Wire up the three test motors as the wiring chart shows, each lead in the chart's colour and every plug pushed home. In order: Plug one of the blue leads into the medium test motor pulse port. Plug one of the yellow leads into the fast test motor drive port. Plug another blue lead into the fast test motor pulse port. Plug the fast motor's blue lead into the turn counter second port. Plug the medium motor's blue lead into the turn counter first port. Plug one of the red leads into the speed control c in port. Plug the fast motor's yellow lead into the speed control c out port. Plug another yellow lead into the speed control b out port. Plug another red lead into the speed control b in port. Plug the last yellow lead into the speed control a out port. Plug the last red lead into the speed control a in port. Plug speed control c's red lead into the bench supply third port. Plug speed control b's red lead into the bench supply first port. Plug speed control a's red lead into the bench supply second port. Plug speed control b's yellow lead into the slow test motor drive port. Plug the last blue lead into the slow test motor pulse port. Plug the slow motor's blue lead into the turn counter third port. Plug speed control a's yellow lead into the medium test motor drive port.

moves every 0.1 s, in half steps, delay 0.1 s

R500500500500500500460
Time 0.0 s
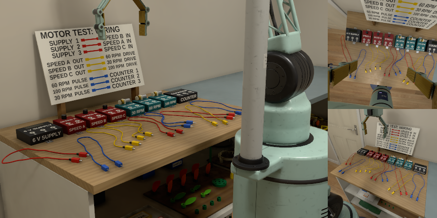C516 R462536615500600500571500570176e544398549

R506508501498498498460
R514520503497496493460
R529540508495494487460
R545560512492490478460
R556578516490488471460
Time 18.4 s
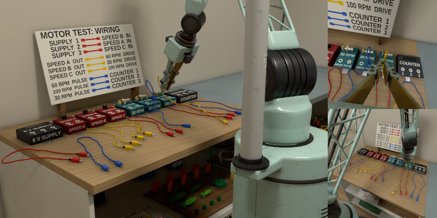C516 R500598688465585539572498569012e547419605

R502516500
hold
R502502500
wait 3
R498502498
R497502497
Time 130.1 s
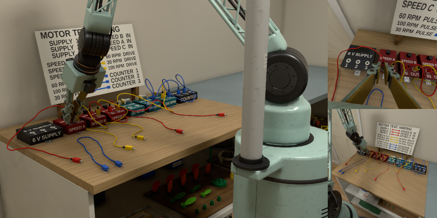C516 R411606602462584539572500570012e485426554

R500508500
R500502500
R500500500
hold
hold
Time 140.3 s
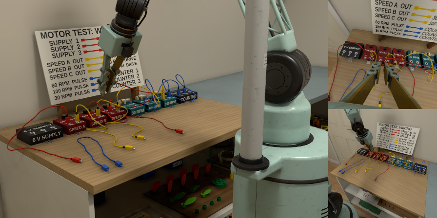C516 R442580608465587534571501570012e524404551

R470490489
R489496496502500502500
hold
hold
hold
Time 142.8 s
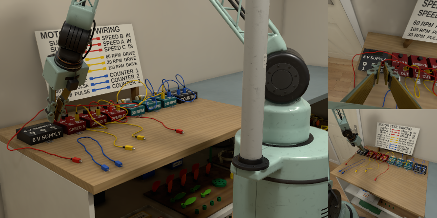C516 R399601591463585538571500570012e484424545

R500504500
hold
R500500500
R500500500
R500504500
R498510502
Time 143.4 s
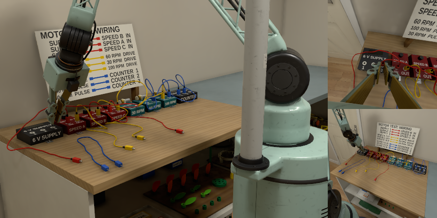C516 R400602591463585538571500570012e483425545

R498518500
R500524500
R500526500
R500528500
R500522500498500498500
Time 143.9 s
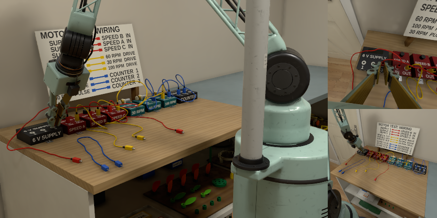C516 R399605591462584538571500570012e480427546

hold
hold
R500508500
R500502500
R500500500
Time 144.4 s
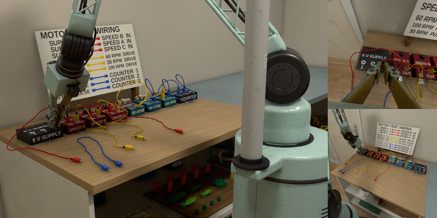C516 R399606591462584539572500570012e480428546

hold
hold
R500500498498500500518
hold
R500500498500500500500
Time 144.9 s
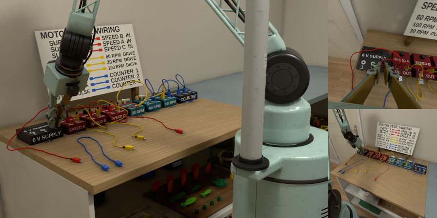C516 R399606591463585538572500570012e480428546

hold
R500498500
R505488497498498502500
R510472492495498503500
R519448486489496504500
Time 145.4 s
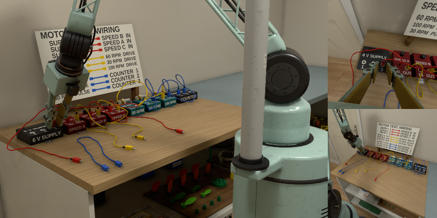C516 R400605590463585537571501570030e481427546

R525428481485492505500
R535412487480492508500
R542410495478492508500
R552424507477494503500
R563446511476494499500
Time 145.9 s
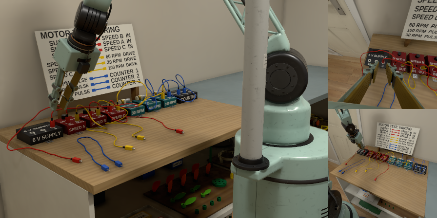C516 R407586587456587524567514573030e503413547

R582476518473496492500
R600500521472498486500
R610514524471500482500
R611518524472500480500
R611520524472502478500
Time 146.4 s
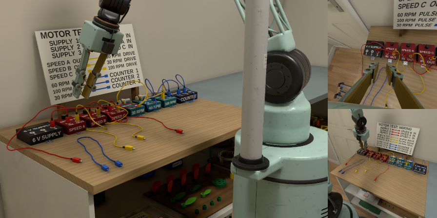C516 R429580592462592503566526570030e521406555

R610520524472502476500
R610520522473500472500
R608520521472500469500
R606524521472500467500
R600526521474500468500
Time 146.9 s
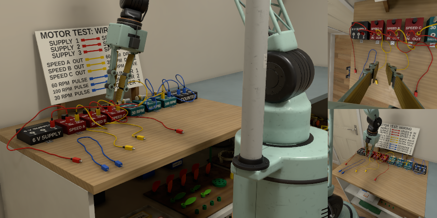C516 R457584598480596480572529563030e526408568

R592534520475498466500
R586536518475496466500
R582538518475496464500
R580536517477496464500
R576534516477494464500
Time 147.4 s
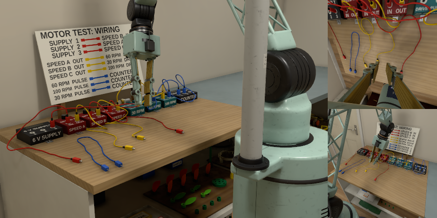C516 R481592603504591458578523558030e521418588

R575534514477494466500
R569534513479492467500
R561534509479490467500
R545534501481486465500
R531536497481482465500
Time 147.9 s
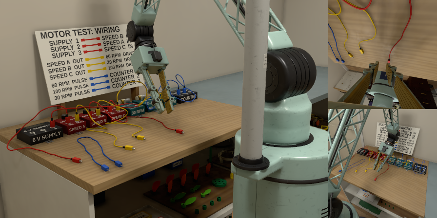C516 R499600607530576442581512558030e511435608

R519536490482480468500
R513534488485480472500
R508526490489484477500
R506518493493490484500
hold
